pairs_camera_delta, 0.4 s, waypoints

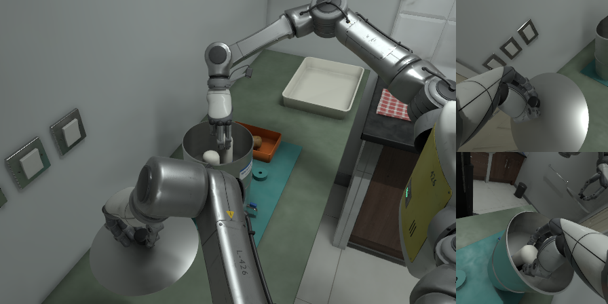R -10 -39 1074, 0 75 67, -2 67 -75, 41, tips 14 21 134, 26 79 135, 7 78 135, -11 45 61. L -159 153 673, -1 76 65, 83 37 -42, 22, tips 15 -30 134, 25 -68 135, 7 -68 136, -11 -63 131. Base. Camera 1775, 1 -76 -65

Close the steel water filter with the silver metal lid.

R: position x=+2 y=+0 z=+1 rotation rx=-1.0 ry=+25.4 rz=+23.2 grip=-13 thumb thumb_x=+0 thumb_y=+1 thumb_z=+0 index index_x=+0 index_y=-1 index_z=+0 middle middle_x=+0 middle_y=+0 middle_z=+0 ring ring_x=+0 ring_y=+0 ring_z=+0 | L: position x=+0 y=-1 z=+0 grip=-15 thumb thumb_x=-1 thumb_y=-19 thumb_z=-5 index index_x=-1 index_y=+12 index_z=-4 middle middle_x=+0 middle_y=+5 middle_z=-1 ring ring_x=+0 ring_y=-1 ring_z=+0 | base forward=+0 left=+0 turn_left=+0.0
